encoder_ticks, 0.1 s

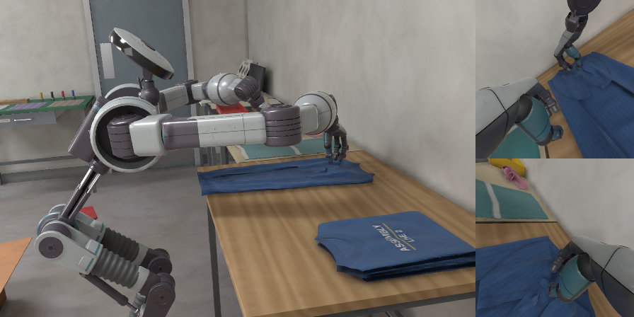R joints 131 27 -96 84 79 -55 28, 887 28 61, -4 -2 -100, 83 56 -5, 26, tips 21 35 153, 30 81 155, 6 81 155. L joints 127 60 -83 126 -117 79 -116, 691 186 119, -1 -1 -100, -100 8 1, 31, tips 21 -33 153, 30 -83 154, 6 -84 154. Torso joints 276. Base. Camera 163 -1666 608, 18 94 -28, 98 -20 -5
3538,2358,954,3009,2950,1423,2367,26,21,35,153,30,81,155,6,81,155,3496,2727,1104,3483,712,2942,726,31,21,-33,153,30,-83,154,6,-84,154,276,0,0,2048

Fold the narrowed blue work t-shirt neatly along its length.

3537,2356,937,3004,2957,1445,2352,27,21,34,153,30,82,154,6,82,155,3502,2727,1108,3484,718,2946,724,31,21,-33,153,30,-83,154,6,-84,154,271,0,0,2048
